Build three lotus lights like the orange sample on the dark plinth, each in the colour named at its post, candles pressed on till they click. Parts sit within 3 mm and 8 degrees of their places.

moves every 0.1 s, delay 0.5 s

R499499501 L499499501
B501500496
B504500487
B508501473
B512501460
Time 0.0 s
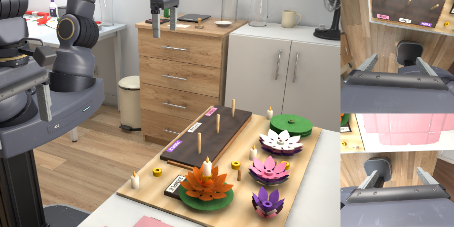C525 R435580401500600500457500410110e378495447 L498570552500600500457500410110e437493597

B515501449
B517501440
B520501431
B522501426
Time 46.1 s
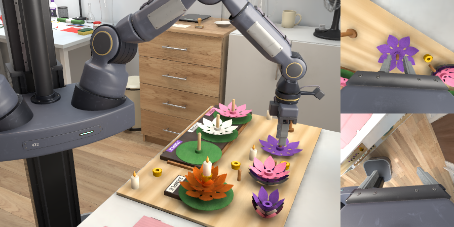C525 R371580383500600500412500452110e351495454 L585640498499600500489500401033e529528507

hold
hold
hold
hold
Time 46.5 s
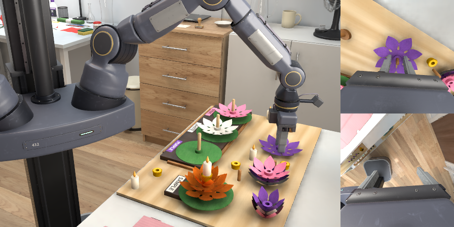C525 R371580383500600500412500452110e351495454 L585645499499600500489500401033e530531506

hold
L500487501500500500496
L499473501
L498459500
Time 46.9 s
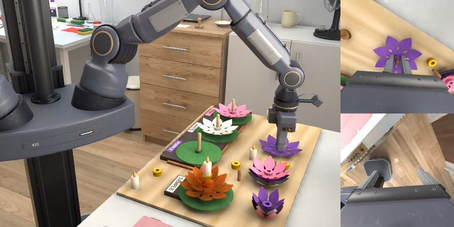C525 R371580383500600500412500452110e351495454 L585645498500600500489500401020e530530506

L493453499500501500500
L476462496500504501500
L457477493500508501500
L447489492500510500500
L444493492500510500500
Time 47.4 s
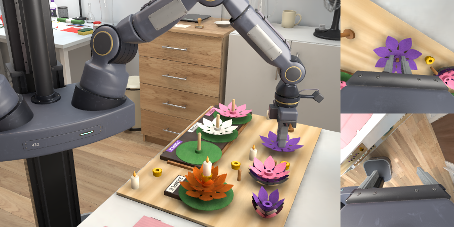C525 R371580383500600500412500452110e351495454 L585640499500600500489500401020e528527507

L444495492500510500500
L444495491500510501500
L444495491500510501500
L444496492500510500500
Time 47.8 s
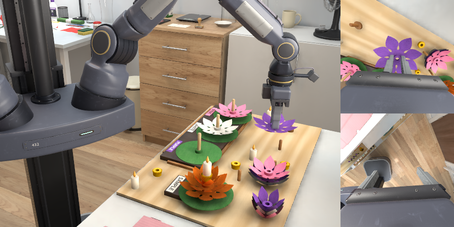C525 R371580383500600500412500452110e351495454 L575625497500600500483500402020e518514510

L445496492500510500500
L448497492500509501500
L462503494501507501500
L478510497500504500500
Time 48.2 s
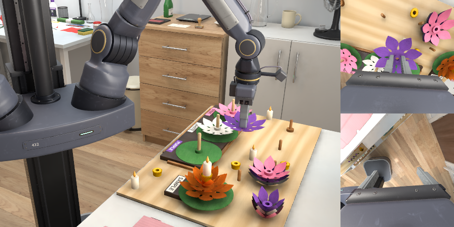C525 R371580383500600500412500452110e351495454 L551622493500600500468500405020e506503514

L490509499
L496503501
L499500501
hold
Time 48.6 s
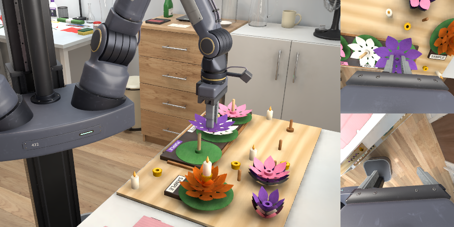C525 R371580383500600500412500452110e351495454 L528621489500600500455500411020e496497519

hold
L500501501
L500502501
L500504501
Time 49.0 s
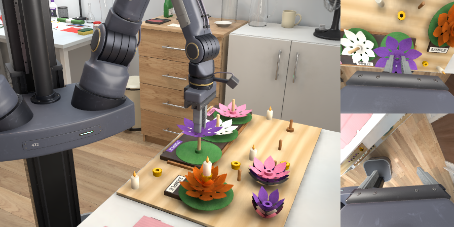C525 R371580383500600500412500452110e351495454 L522624488500600500452500412020e496497517

L500507501
L499510501
L499513501
L500519501
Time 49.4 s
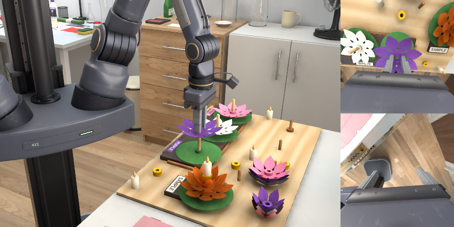C525 R371580383500600500412500452110e351495454 L522624488500600500452500412020e496497516

L500524501
L500523500
L499517500500500500510
L499510501
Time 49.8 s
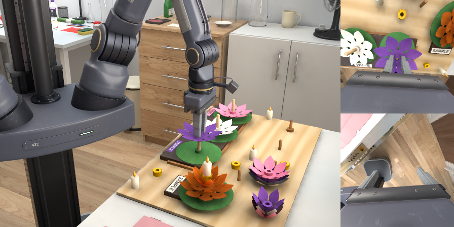C525 R371580383500600500412500452110e351495454 L522628488500600500452500412020e498498514

hold
hold
hold
hold
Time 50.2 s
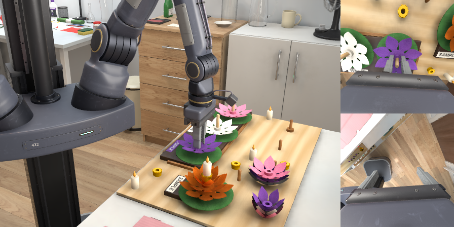C525 R371580383500600500412500452110e351495454 L522637488500600500452500412020e504504506

L501487500
L505476498500500500496
L518478488e492493506
L534487476e504504493
L544495469e513513485
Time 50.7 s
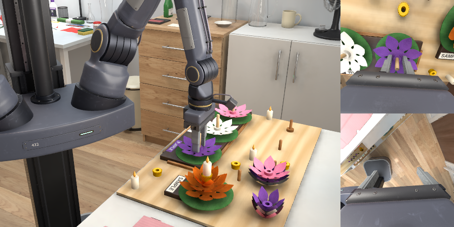C525 R371580383500600500412500452110e351495454 L522639488500600500452500412030e506505504

L547497468e517518483
L547498468e518520482
L547498468e519522481
L545499469e518524481
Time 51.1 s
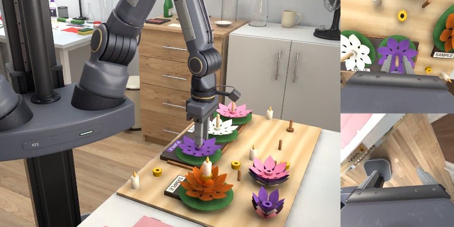C525 R370580383500600500412500452110e351495454 L526632486500600500452500412030e502502508

L543499470e517526481
L534501476
L524503484
L512503493
